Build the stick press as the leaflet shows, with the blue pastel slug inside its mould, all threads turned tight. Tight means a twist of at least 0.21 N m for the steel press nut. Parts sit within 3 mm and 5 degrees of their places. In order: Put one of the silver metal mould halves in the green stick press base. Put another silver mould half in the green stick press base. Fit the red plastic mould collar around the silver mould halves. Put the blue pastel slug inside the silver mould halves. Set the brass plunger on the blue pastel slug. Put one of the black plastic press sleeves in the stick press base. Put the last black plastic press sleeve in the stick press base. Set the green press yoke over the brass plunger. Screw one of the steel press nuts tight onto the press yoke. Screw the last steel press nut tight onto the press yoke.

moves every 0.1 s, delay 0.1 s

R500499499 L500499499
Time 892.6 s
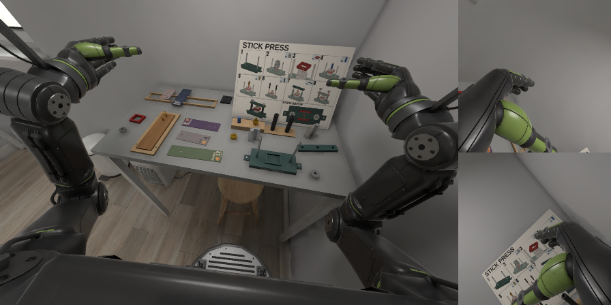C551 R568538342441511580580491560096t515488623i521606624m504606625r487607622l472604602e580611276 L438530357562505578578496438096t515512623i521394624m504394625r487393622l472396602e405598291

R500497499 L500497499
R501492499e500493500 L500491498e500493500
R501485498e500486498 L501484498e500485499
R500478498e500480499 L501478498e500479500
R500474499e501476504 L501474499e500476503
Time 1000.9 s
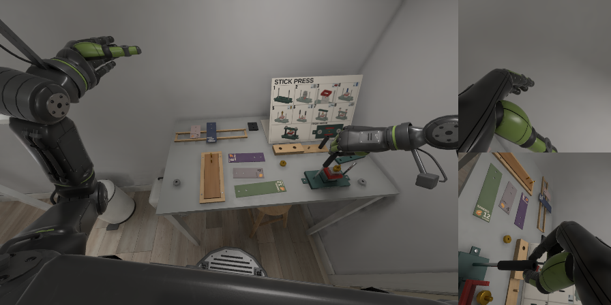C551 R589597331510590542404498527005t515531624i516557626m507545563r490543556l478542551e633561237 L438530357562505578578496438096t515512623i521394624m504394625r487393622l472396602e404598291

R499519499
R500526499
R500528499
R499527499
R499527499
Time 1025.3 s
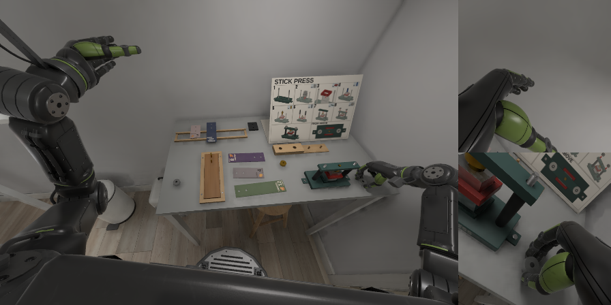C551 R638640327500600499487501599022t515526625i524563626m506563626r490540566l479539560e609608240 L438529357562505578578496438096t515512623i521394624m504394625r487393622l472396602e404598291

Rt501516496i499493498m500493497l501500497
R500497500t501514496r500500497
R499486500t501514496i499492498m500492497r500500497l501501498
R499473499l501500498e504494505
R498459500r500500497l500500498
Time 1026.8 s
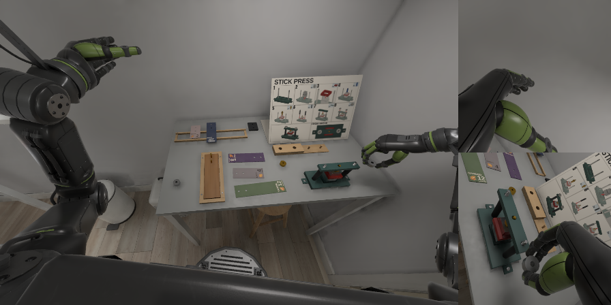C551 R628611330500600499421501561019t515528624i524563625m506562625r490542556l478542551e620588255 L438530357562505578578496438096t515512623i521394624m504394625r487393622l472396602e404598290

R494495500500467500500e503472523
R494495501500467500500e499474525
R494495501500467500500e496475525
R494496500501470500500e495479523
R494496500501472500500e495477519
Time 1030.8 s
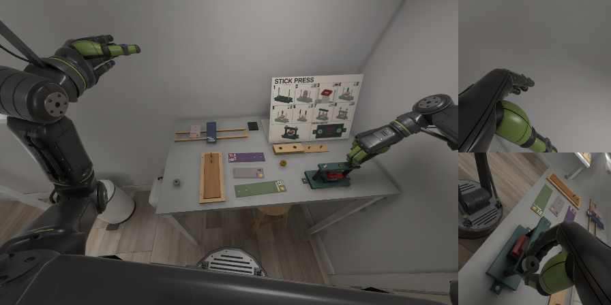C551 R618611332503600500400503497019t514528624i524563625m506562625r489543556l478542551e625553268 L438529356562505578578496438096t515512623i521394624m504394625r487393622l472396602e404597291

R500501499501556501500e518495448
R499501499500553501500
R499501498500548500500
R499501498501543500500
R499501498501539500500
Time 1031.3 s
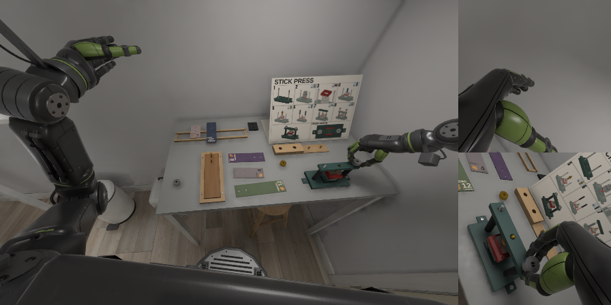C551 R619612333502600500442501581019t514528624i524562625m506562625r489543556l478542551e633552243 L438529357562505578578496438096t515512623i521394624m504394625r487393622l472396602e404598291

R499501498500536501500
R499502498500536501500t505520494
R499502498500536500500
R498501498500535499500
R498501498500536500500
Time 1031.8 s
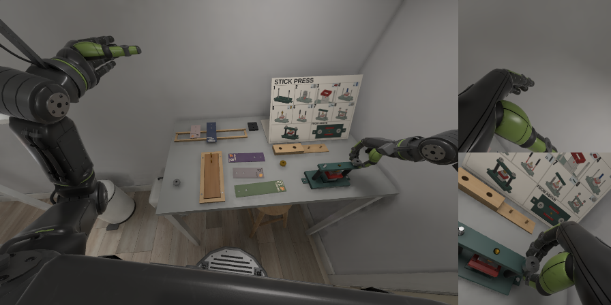C551 R619612333501600500506500600019t514528624i524563625m506562625r489543556l478542551e634552235 L438529357562505578578496438096t515512623i521394624m504394625r487393622l472396602e404598291

R499502498500541500500
R499502498499545500500e498499528
R498502498499550500500
R498502498499554499500
R499502498499556499500
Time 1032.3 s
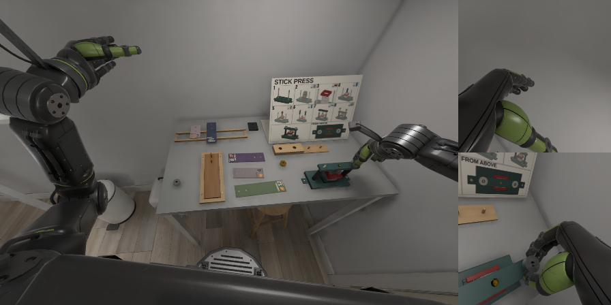C551 R619612333500600501578499563019t515529624i524563625m506562625r489543556l478542551e633552245 L438530357562505578578496438096t515512623i521394624m504394625r487393622l472396602e404598291

R499502498499557500500e483501550
R499501498499557500500
R499501499499556499500
R498501498499556499500e478497539
R498501498499556500500e477484536 Le500500499
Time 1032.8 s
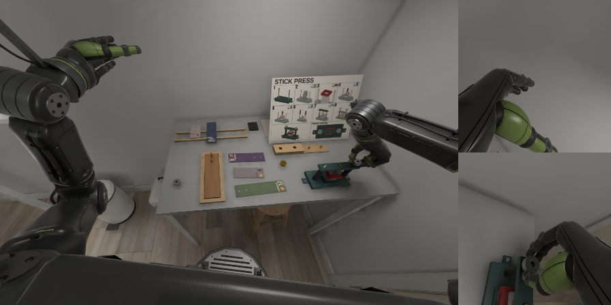C551 R618612333501600501593500462019t515529624i524563625m506562625r489543556l478542551e624553269 L438529357562505578578496438096t515512623i521394624m504394625r487393622l472396602e404598291

R499501499499548500500e479481528 Le500499499
R499501499500537500500e484484519
R499501498500522500500
hold
R499501499500502500500
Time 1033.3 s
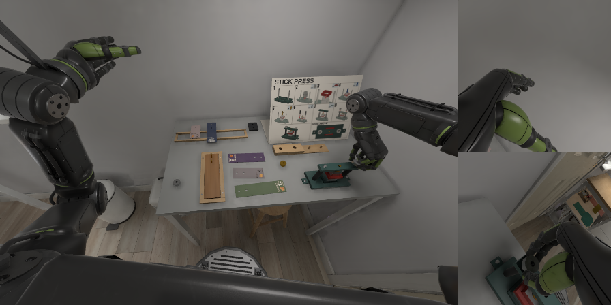C551 R618612332502600501549500413019t515528624i524563625m506562625r489543556l478542551e616546282 L438530356562505578578496438096t515512623i521394624m504394625r487393622l472396602e404598290

hold
Rt504518495m499493498
Rt502508498i499495498m500497499e498496501
R499501499500499501500t500499500i500501500m500501500
R499500499500492500500t500497500i500503500m501503500e499492500
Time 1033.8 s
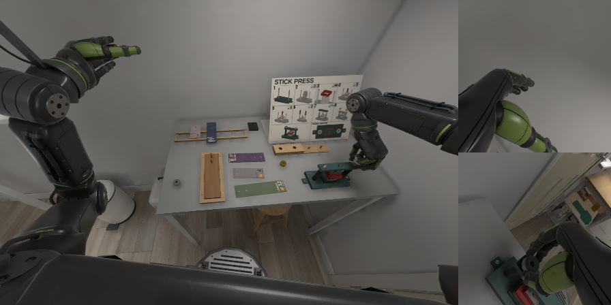C551 R618612332502600502548500413019t516528624i524564625m506562625r489543556l478542551e615545282 L438530356562505578578496438096t515512623i521394624m504394625r487393622l472396602e404598290

R500499499500481500500t499495500i500504500m500504500
R500498499500468500500t499493500i500508500m500509500r500499502l500499501
R501498499500456500500t499496500i500507500m500510500r500498506l501498505e512489483
R500499499500449500500i500504500m500507500r500499504l500498504
R500499498500448500500m500502500r501497504l501499506
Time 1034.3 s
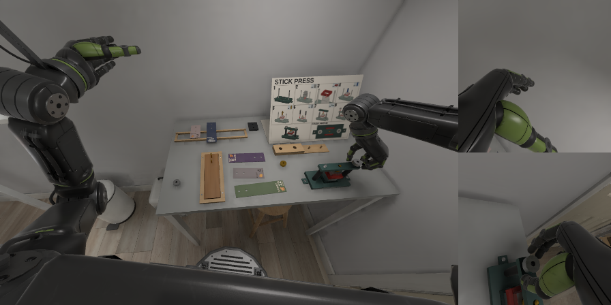C551 R619612333501600501588500453036t515521624i524572626m506572625r490542559l478540553e619541277 L438530356562505578578496438096t515512623i521394624m504394625r487393622l472396602e404598290

R500499498500448500500i500499500m500499500r501498504
R500498500500448500500l501500504
R499499500500448500500m500499500r500500502
R499500499500448500500r500500502
R499499499500449500500
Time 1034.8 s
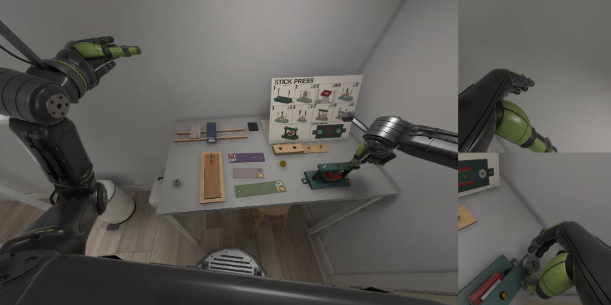C551 R618612333501600500587499549035t515521624i524572626m506572625r491539564l479539559e629542257 L438530356562505578578496438096t515512623i521394624m504394625r487393622l472396602e404598290

R500499499501450500500r500500502
R500499499501454501500r499501501
R500499499500460501500
R500499500500463501500
R500499499500465501500
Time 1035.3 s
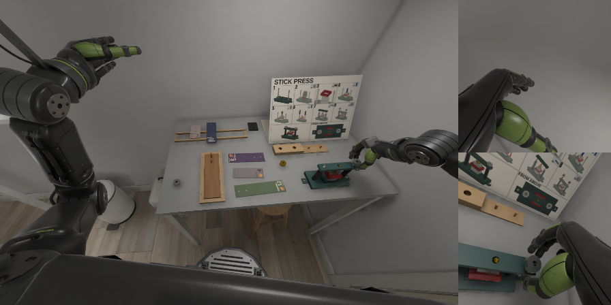C551 R618612333501600500519500598035t515521624i524572626m506572625r490540566l479540559e634548237 L438530357562505578578496438096t515512623i521394624m504394625r487393622l472396602e404598291

R500499499501466500500
R500498499501466500500
R500498499500466500500
R500499499500465500500
R499498500501463500500e498502522
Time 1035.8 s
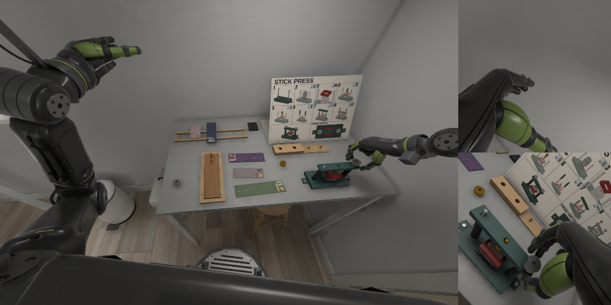C551 R619613333502600500456501590035t515521624i524572626m506572625r490540566l479540559e634549237 L438530357562505578578496438096t515512623i521394624m504394625r487393622l472396602e404598291

R498498499500458500500
R498499498500452500500
R498498499500448501500
R498499499500447500500
R498499499500447500500
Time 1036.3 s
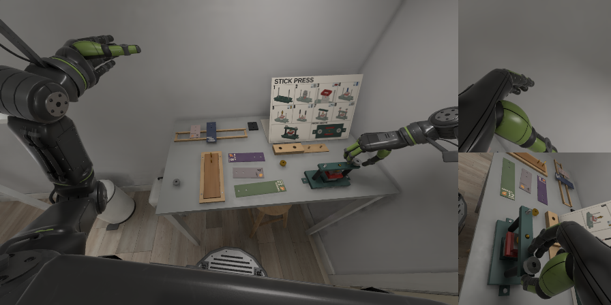C551 R618612332501600500403501524035t515521624i524572626m506572625r490540566l479540559e630549255 L438529357562506578578496438096t515512623i521394624m504394625r487393622l472396602e404597291

R499499498499448499500
R499499498499455499500e476499542
R500498499500466499500
R500497499500480499500
R500499498499492499500
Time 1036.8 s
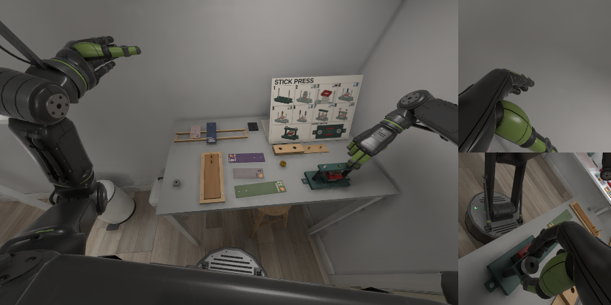C551 R618612332501600501415501447035t515521624i524572626m506572625r490540566l479540559e619550277 L438530356562505578578496438096t515512623i521394624m504394625r487393622l472396602e404598290

hold
hold
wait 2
Rt500505500i500494500m500495500
hold
Ri500494500m500495500
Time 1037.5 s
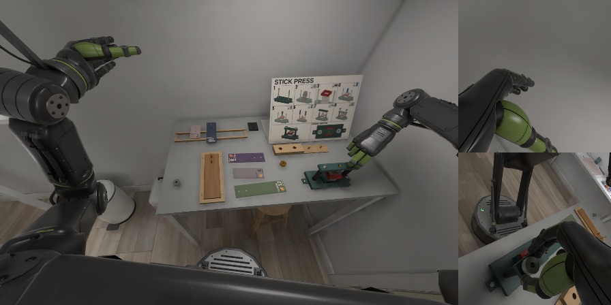C551 R618612332502600500417501444034t515522624i524571626m506571625r490540566l479540559e618551279 L438530356562505578578496438096t515512623i521394624m504394625r487393622l472396602e404598290

Rt500504500i500494500m500495500
Rt500499500i500494500m500495500
R499498499i500494500m500495500
Ri500499499m500495500
Rt500502500i500497499m500499500
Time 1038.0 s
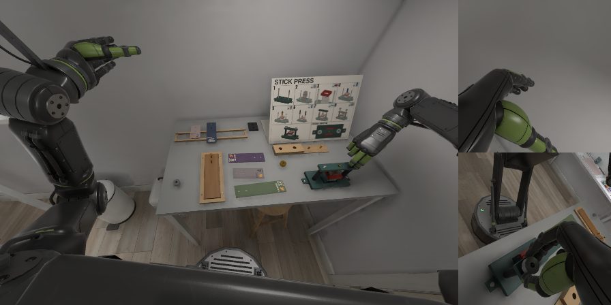C551 R618612332502600500417501445023t515524624i524562626m506563625r490540566l479540559e618551279 L438530356562505578578496438096t515512623i521394624m504394625r487393622l472396602e404598290

Rt501510498i499494498m500497498r500500499l500500499
Rt501516496i498491498m500494497r500500497l500500497
R500499499500503500500
R500498499501514500500i498490497r500500497
R500498499501528499500r500500497l501501498e514497480 Le499500500
R500498500501543499500t502515496i498489496m499493497l501501498
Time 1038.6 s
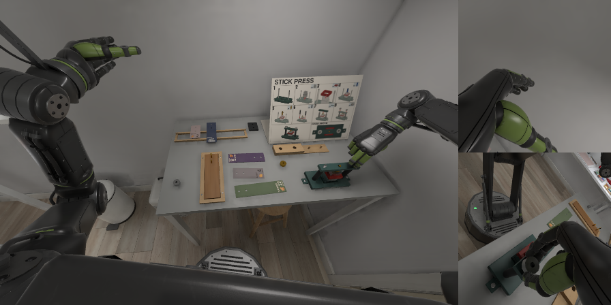C551 R618612332502600500409502458020t514527624i524562626m507562625r490540563l478540556e619551277 L438530356562505578578496438096t515512623i521394624m504394625r487393622l472396602e404598290

R500498500501553500500t503517496i498488496m499492497r500500497l501501498
R501498500501557500500t504519495i498487496m499491496r500501497l500500498e524496447 Le500500500
R501498500501557500500l500500498
R500498499501553501500r500501497l500500498
R500499499501548500500l500501498
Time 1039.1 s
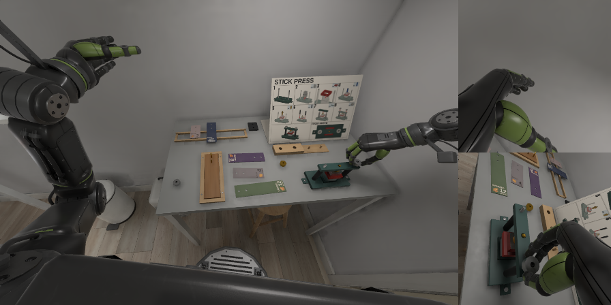C551 R618612333502600500415502553018t514528624i525561626m506562625r490541559l478541553e631549253 L438530356562505578578496438096t515512623i521394624m504394625r487393622l472396602e404598290

R500499499501543500500
R499499498501538500500i497487495r500501499l500501499
R499499498501535500500
R499499498500535500500
R499499498500534500500m500492497r500502499
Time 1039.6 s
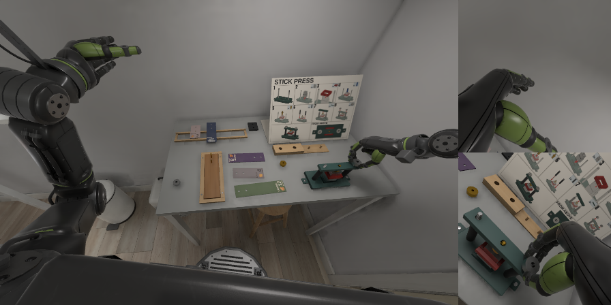C551 R618612333501600500474500597018t514528624i525561626m506562625r490542556l478542551e634550236 L438530357562505578578496438096t515512623i521394624m504394625r487393622l472396602e403598290

R499499498500534499500
R499499498500534499500
R499499498500537499500
R499499498500541499500e497495522
R499499498500545500500
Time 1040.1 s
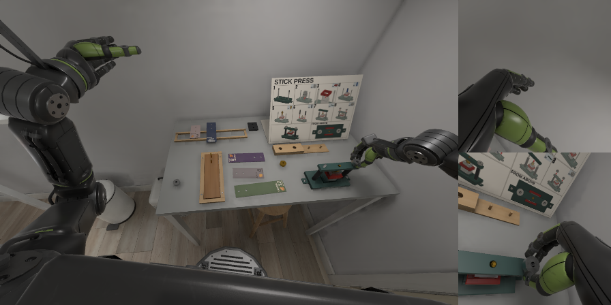C551 R618612333501600501540499592018t514528624i525561626m506562625r490543556l478542551e634550237 L438530357562505578578496438096t515512623i521394624m504394625r487393622l472396602e403598290

R499499498500551500500e491492543
R499499498499556499500
R499499498499558499500
R499499498499558499500e479496552
R499499498499558499500t505519494i496486495
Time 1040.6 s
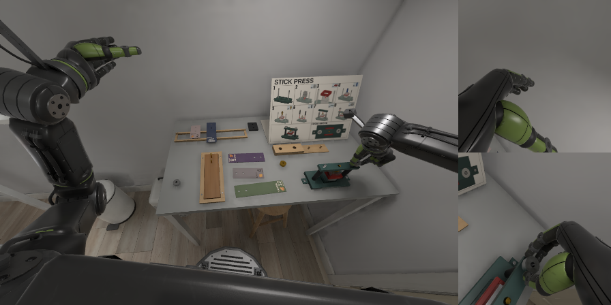C551 R619612333500600502599499515018t514528624i525561626m506562625r490543556l478542551e629547258 L438530357562505578578496438096t515512623i521394624m504394625r487393622l472396602e404598290

R499498499499558499500
R498498499499558500500e476501537
R498499499499553500500e477493531
R498498499500541500500e482491523
R498498499500528500500e487491515
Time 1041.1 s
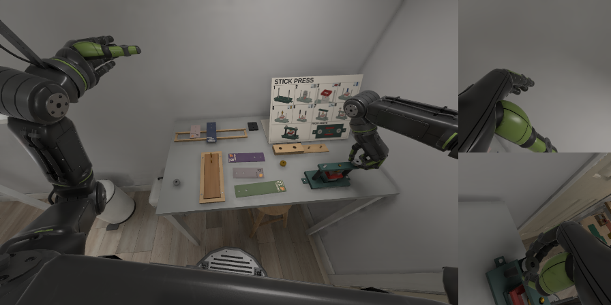C551 R619612332502600501564500423018t515528624i524562626m506561625r490543556l478542551e618546279 L438529356562505578578496438096t515512623i521394624m504394625r487393622l472396602e404597290

R499498499500514500500
R499498500t502517495i498486495m500494498
Rt502518495
Rm500493497
Rt501511497i498491497m500495498
Rt500502500i499499500m500499500
R499498499500495500500t500498500i499502500m500502500
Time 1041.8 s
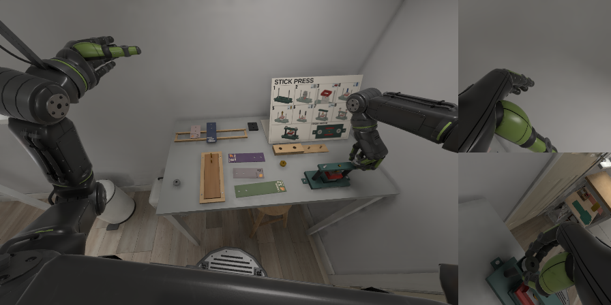C551 R618612332502600501548500412019t515528624i525562626m506562625r490543556l478542551e615544282 L438530356562505578578496438096t515512623i521394624m504394625r487393622l472396602e404598290

R499498499500484500500t500496500i499504500m500504500
R500499499500471500500t500492499i500510499m500509499r500499501l500499501
R500499499500457500500t500493500i500510499m500510500r500499502l500500503
R500499499500448500500t500498500i500507499m500507500r500498506l500499504e515490478
R500499499500445500500i500501500m500502501r500499504l501497504
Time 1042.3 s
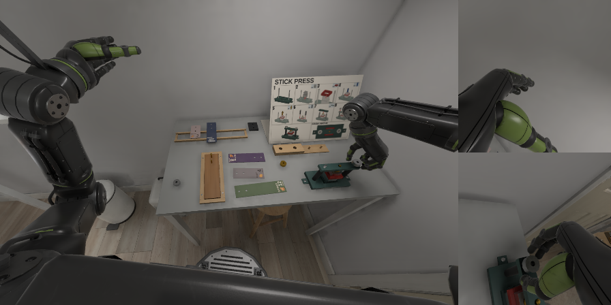C551 R618612333501600502586500449037t516520624i524573625m506572625r490542557l478541553e618542277 L438530356562505578578496438096t515512623i521394624m504394625r487393622l472396602e404598290

R500499499500445500500m500499500r500498507l501498505
R500499499500444500500l500500503
R500499499500444500500i500499500r500499504l500500503
R500499499500445500500
R500499499500447500500r500500501
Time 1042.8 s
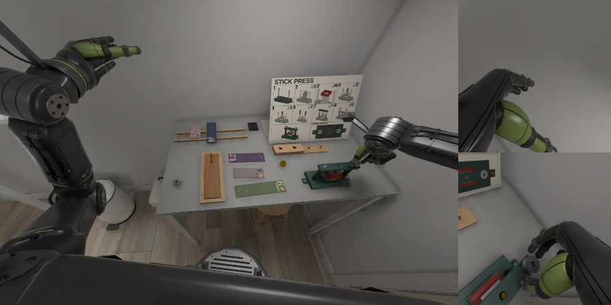C551 R618612333501600501586499551035t516522624i524572626m506572625r490540565l478540559e630542256 L438530356562505578578496438096t515512623i521394624m504394625r487393622l472396602e404598290

R500499499500451500500
R500499499501454500500
R500498500501459500500
R500498500500464501500
R500499499500466501500
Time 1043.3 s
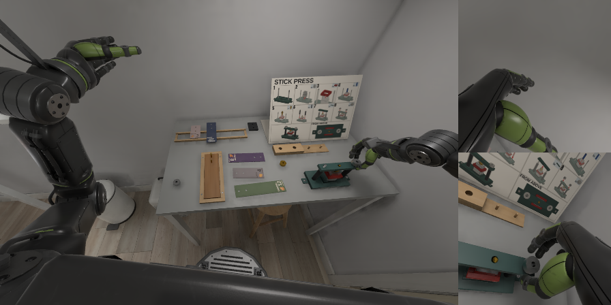C551 R618612333502600500516499599035t516522624i524572625m506572625r490540566l478539559e634548237 L438530357562505578578496438096t515512623i521394624m504394625r487393622l472396602e404598290

R500499499500466500500
R500499499500467500500
R500499499500466500500
R500499499501465500500
R499498500501461500500
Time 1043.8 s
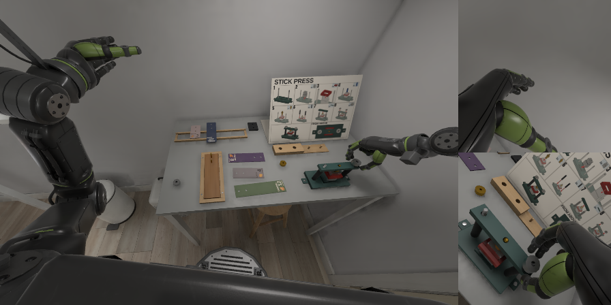C551 R619612333502600500454501589035t516522624i524572625m506572625r490540566l478539559e634549238 L438530357562505578578496438096t515512623i521394624m504394625r487393622l472396602e404598290

R498498499500458500500
R498498499500453500500
R498499499500448500500
R498499499500445500500
R499499499499444499500e474502556
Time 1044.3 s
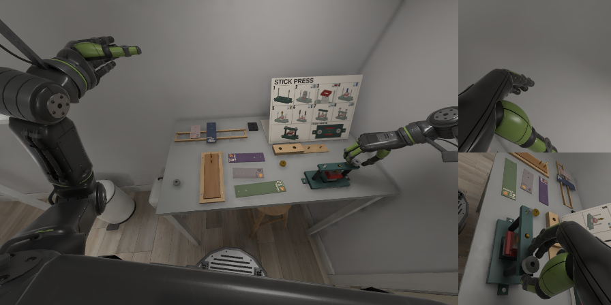C551 R618612333502600501402501522035t516522624i524572625m506572625r490540566l478539559e630549256 L438530357562506578578496438096t515512623i521394624m504394625r487393622l472396602e403598290

R499498498499443499500
R499498498499443499500e468500548
R499499498499451499500
R500498499500463499500
R501498498500477498500
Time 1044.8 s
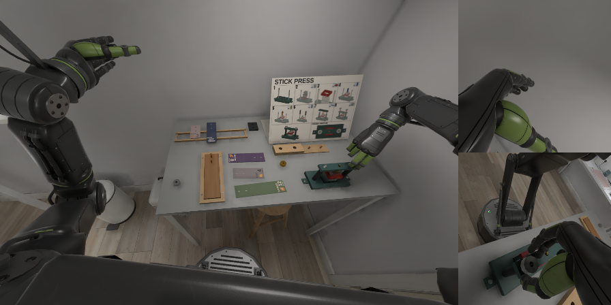C551 R618612332501600501428502430035t516522624i524572625m506572625r490540566l478539559e616549280 L438530356562505578578496438096t515512623i521394624m504394625r487393622l472396602e404597290

hold
R500499499499498499500
hold
hold
Ri500498500m501499500
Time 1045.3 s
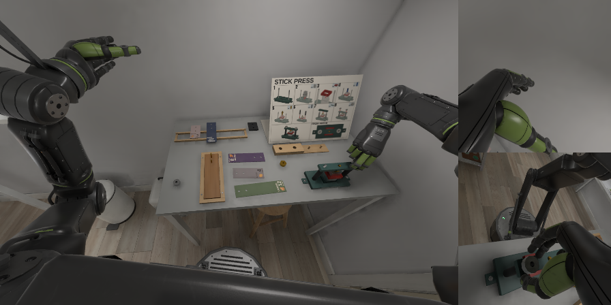C551 R618612332502600501439502421035t516522624i524572625m506572625r490540566l478539559e614549284 L438530356562505578578496438096t515512623i521394624m504394625r487393622l472396602e403598290

Rt499504500i500495500m501495500
Ri500495500
R500499498t500504500i500495500m500495500
Rt500504500i500494500m500495500
Rt500504500i500495500m500495500
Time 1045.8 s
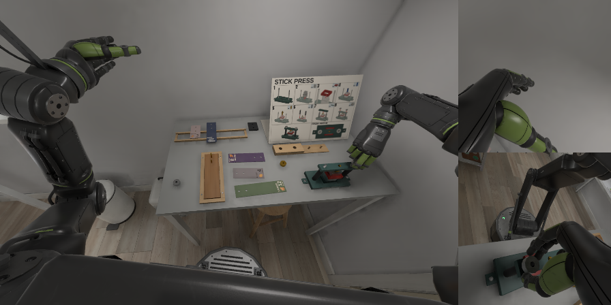C551 R618612332502600501439502421026t515525624i524566626m507566625r490540566l478539559e614549284 L438530356562505578578496438096t515512623i521394624m504394625r487393622l472396602e404598290

Rt500499500i500494500m500495500
Rt500501500i500499500m500499500
Rt501509498i499496498m499496498r500500499
Rt502518496i498493498m499494497r500500497l501500497
Rt502522494i498491497m499491496
R499498499500507500500t502520494r500500497
R498498499501519500500t502521493i499489496m500490496r500500497l501501498
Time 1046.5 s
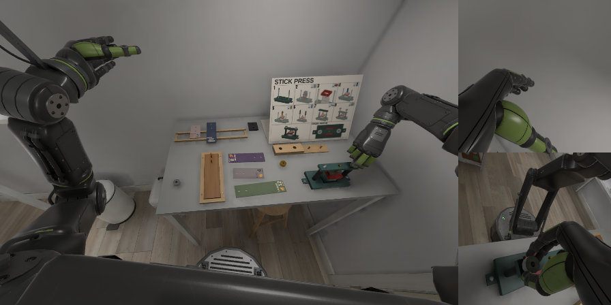C551 R618612332502600501439502421020t515528624i524562626m506563625r490540563l479539557e614549283 L438530356562505578578496438096t515512623i521394624m504394625r487393622l472396602e403598290

R499499499501534500500l501501498e514499484 Le500500500
R499499499501546500500t501514496i499492497m500493497r500500497l500501498
R499498499501553500500i498493498r500500497l500500498
R499498499501556501500t501515496m499492497l500500498e527497452
R500498499501557501500t502518495i498492498m499491497r499501498l500500498
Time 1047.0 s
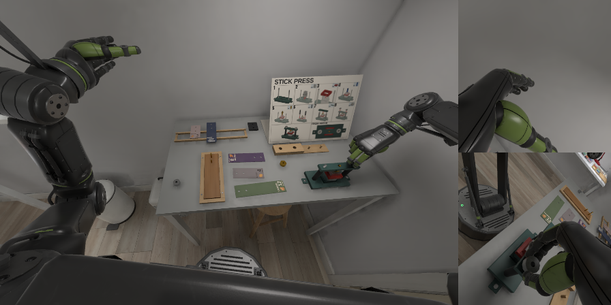C551 R618612332503600501402503478019t514528624i524561625m506563625r491540560l479540554e623549271 L438530356562505578578496438096t515512623i521394624m504394625r487393622l472396602e403598290

R500498499501556500500t502519494i498490497m499490496l500501498
R500498500501552500500t503520494r499501499
R499499500501547500500m500489496r500501499
R500499500501544500500l500501499e505499468
R500499500501540501500t502518495m500490496r500501499 Le504501500
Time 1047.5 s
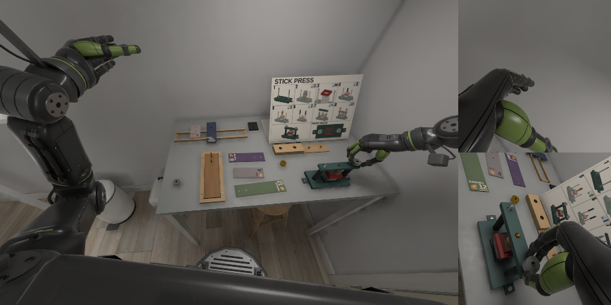C551 R619612333502600500429502571019t515528624i524562625m506563625r490541557l479541552e633549244 L438529357562505578578496438096t515512623i521394624m504394625r487393622l472396602e403597291

R499499499500536501500t502520494r500501499
R499499499500534500500
R500500499500534500500r500502499
R500500499500534500500
R500499499500534500500
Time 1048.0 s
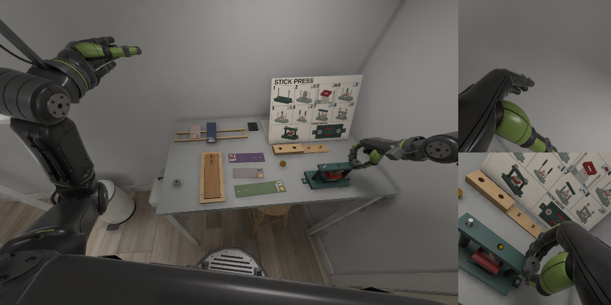C551 R618612333501600501491500600019t514528624i524561625m506563625r490542556l478542551e634550235 L438530357562505578578496438096t515512623i521394624m504394625r487393622l472396602e404598291

R500499499500537500500
R500499499500541500500
R500499499500545500500
R500500498499549500500e492490540
R500500498499554500500
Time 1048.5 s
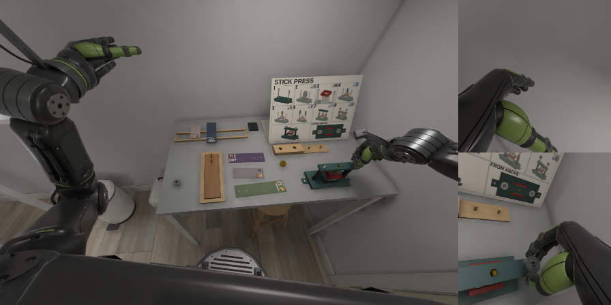C551 R618612333500600501560499580019t514528624i524561625m506563625r490543556l478542551e633549242 L438530357562505578578496438096t515512623i521394624m504394625r487393622l472396602e404598291

R500499498499556500500
R500499498499556499500
R500499497499557499500e478498547
R500499497500556500500
R500499498500556500500
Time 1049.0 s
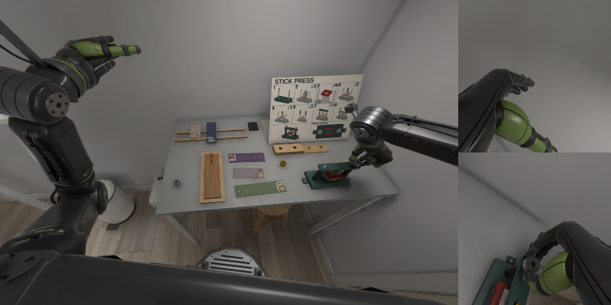C551 R619612333501600501599499488019t514528624i524561625m506563625r490543556l478542551e625545267 L438530356562505578578496438096t515512623i521394624m504394625r487393622l472396602e404598290

R500498498500554500500e478499532
R499498498500545500500e481491524
R499498498500533500500e486492516
R499498498500518500500
hold
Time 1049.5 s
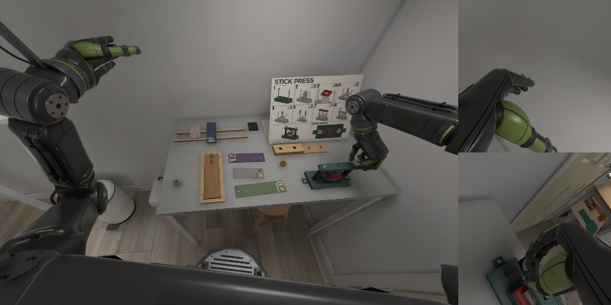C551 R619612332501600501553500415019t515528624i524561625m506563625r490543556l478542551e615544281 L438530356562505578578496438096t515512623i521394624m504394625r487393622l472396602e404598290

hold
Rt502516496i499492498m500491497
R499498498500497500500t501506499i499497499m500497499
R499498498500488500500t500499500i500501500m500501500
R499499499500476500500t500498500i500503500m500503500
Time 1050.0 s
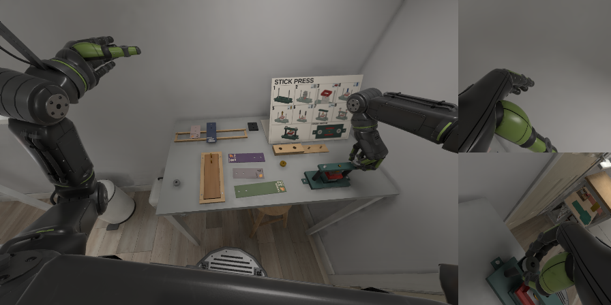C551 R619612332502600501549500413020t515527625i524561626m507563626r490543556l478542551e615544282 L438530356562505578578496438096t515512623i521394624m504394625r487393622l472396602e404598290

R500499499500462500500t499496500i500505500m500505500e509490487
R500499499501452500500t499493500i500510500m500509500r500499502l500499501
R500498499500448500500t500495500m500507500r500498506l501498505
R500499500500447500500t500498500i500505500m500504500r500498504l500498504
R500500500500448500500t500501500r500498507l501498504
